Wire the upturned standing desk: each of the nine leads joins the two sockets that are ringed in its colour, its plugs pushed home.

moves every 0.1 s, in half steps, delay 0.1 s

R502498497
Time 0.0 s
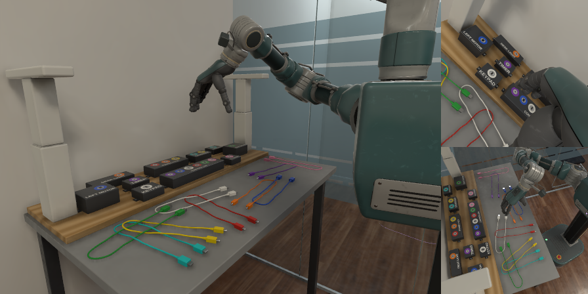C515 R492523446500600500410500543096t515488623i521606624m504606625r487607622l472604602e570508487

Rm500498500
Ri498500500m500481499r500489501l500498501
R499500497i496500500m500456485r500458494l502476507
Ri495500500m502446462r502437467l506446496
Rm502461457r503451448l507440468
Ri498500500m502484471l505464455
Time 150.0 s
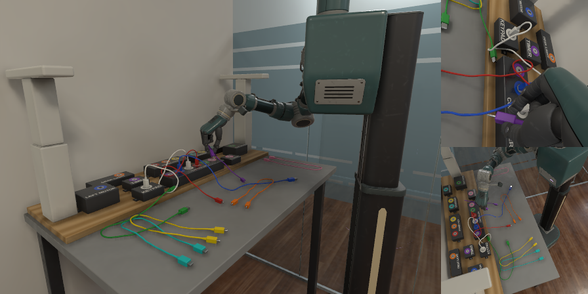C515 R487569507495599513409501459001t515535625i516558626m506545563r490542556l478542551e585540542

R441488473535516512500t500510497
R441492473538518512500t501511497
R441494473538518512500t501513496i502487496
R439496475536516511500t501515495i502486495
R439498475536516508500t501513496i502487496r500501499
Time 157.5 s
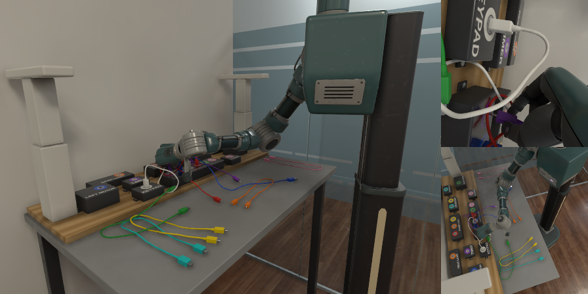C515 R449581495493557582400493496001t515535624i516558626m506544563r490543556l478542551e542556507

Rt504516495i503484494
R504506498t504517494i503482493
Rt505518493i504479492m500501499
hold
Ri503480492
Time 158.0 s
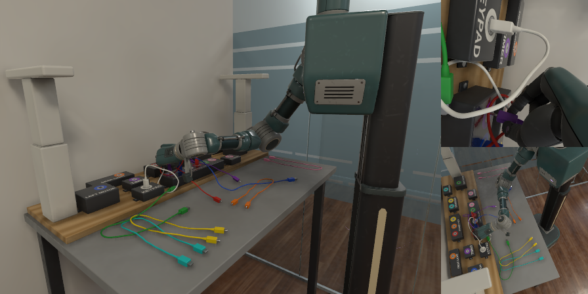C515 R449581495493557582400493496000t515537624i517559626m506545563r490543556l478542551e542556507

R504504498
R502500497500500500500
R502494497
R502490497
R501480498t502516495i503483494
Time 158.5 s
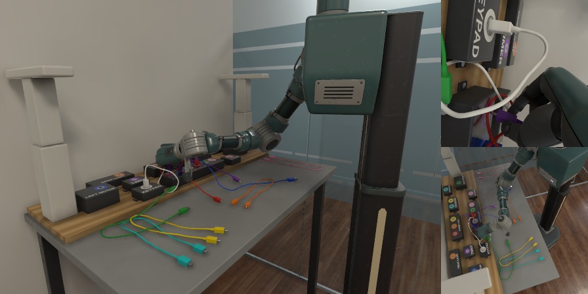C515 R449580495493557582400493496001t517536624i516558626m506545562r490543556l478542551e542556507

R501474498501500498500t500510497i502488496
R502480497t500508498i502489497
Rt500509498m500500501
hold
Rt499510497
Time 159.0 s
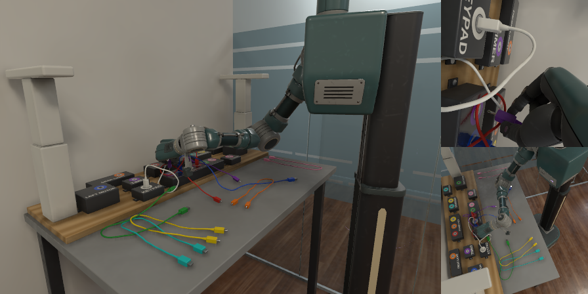C515 R449577494493557582400494496002t517535625i516558626m506545563r490543556l478542551e541556507

hold
R499502497506500495500
R501506496514500488500
R501510496517500485500
R501510496516500487500
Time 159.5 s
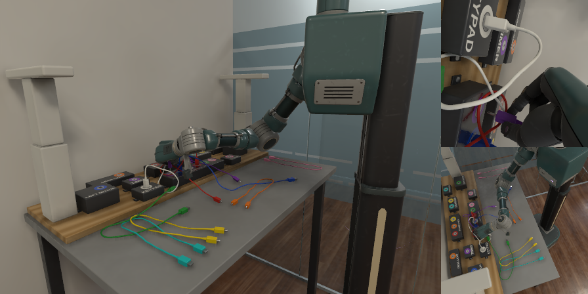C515 R449577494496552585400500496002t516535625i516558626m506545563r490543556l478542551e540555506

R501508498510500492500
R501508498
R503508499
R501506498
R500504500
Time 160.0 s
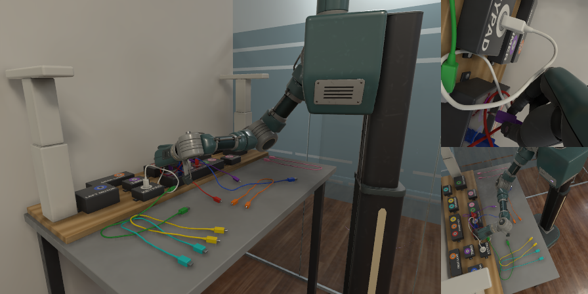C515 R449580495499547588400505496002t516535625i516558626m506545563r490543556l478542551e538555505

R499504502
R499504504
R498504506e494494505
R499504504
R498504503
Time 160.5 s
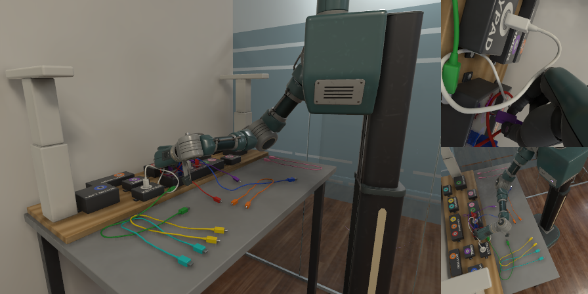C515 R449581496499548588400505496002t515535625i516558626m506545563r490543556l478542551e538555505

R500504500
R502504497t502512496i502487495
R505506493t502514496i502485495
R506506495t502516495i502483494
Rt503517494i503482493
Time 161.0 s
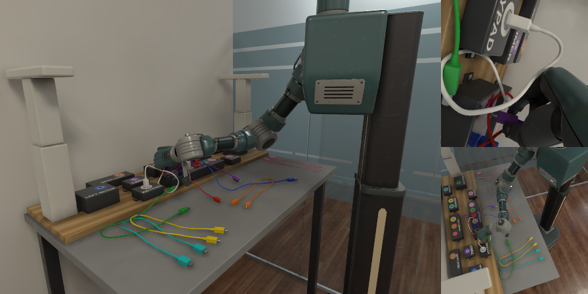C515 R449581496499547588400504496001t513536624i516559626m506545563r490543556l478542551e538555505

Rt504518493i504479492
Rt504519493
hold
Ri502478491
hold
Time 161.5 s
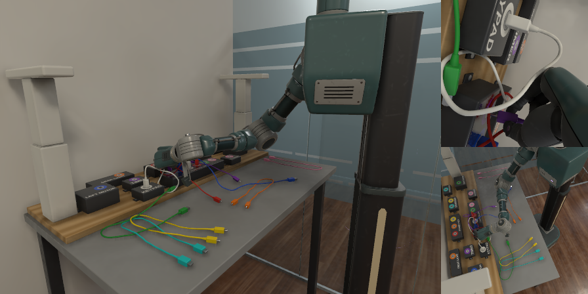C515 R449581496498547588400504496000t514537624i518559627m506545563r490543556l478542551e538555505

R504502498
R501498498500500500500
R501494498
R501488498
R501478496t502516494i503481493m500500499
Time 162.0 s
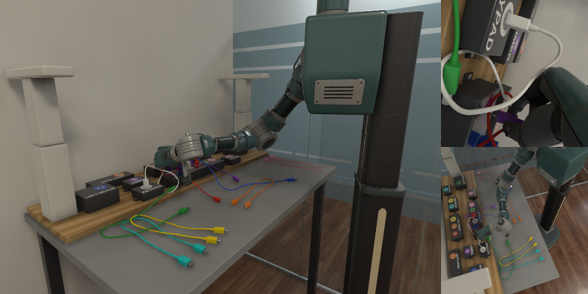C515 R449581496498548588400504496000t514537624i516559626m506545563r490543556l478542551e538555506

R500474493501500498500t502511497i502487496
R500480493t502509497i502488496
hold
Rm500499501
Ri502489497
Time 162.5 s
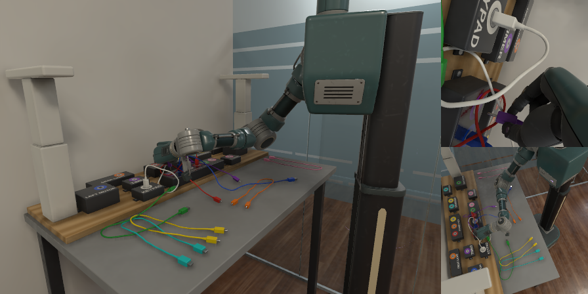C515 R449577495499547588400505496002t514535625i516558626m507545562r490543556l478542551e537554506

R502498497
R502488497
R501476498500502500500
R499472504502506501500
R497476508501510503500
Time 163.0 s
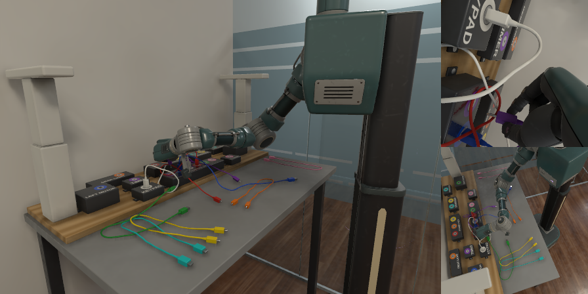C515 R449574495500547588400505497001t515535625i516558627m507545563r490543556l478542551e537554506

R495484518502518504500
R493488527502524504500
R496494519502518504500
hold
hold
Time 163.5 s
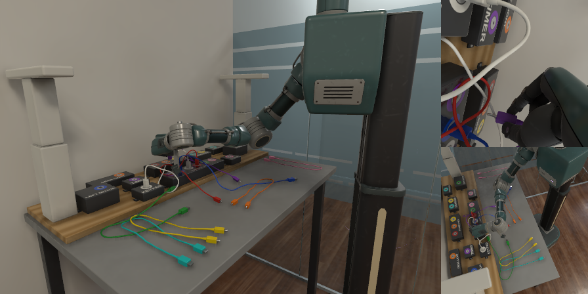C515 R448571500511546588401502511001t515535625i516558627m507545563r490543556l478542551e533552504

hold
hold
B499501500
B495509500
B488523501
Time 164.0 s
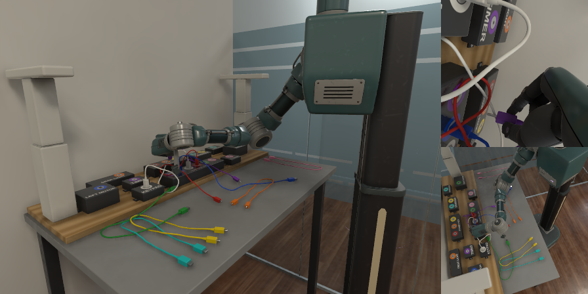C515 R448571500511546588401502511001t515535625i516558627m507545563r490543556l478542551e533552503

B481537501
B477544502
B478542502
B483533501
R499502509 B491517500
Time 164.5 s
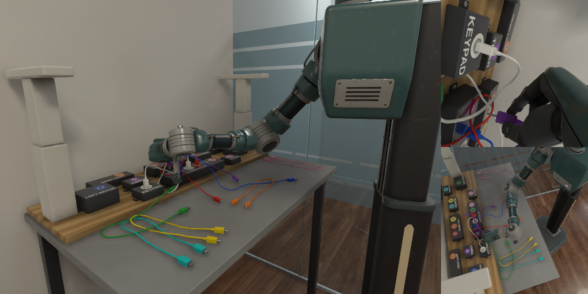C515 R451570477510546588401501511001t515535625i516558627m507544563r490543556l478542551e536552484

R499502509498500499500
hold
hold
hold
hold
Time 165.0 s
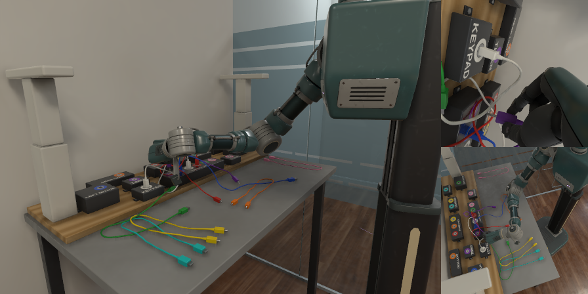C515 R451571477511547588401502511001t515535625i516558627m507545563r490543556l478542551e537552479

hold
hold
hold
hold
R496496517501514503500
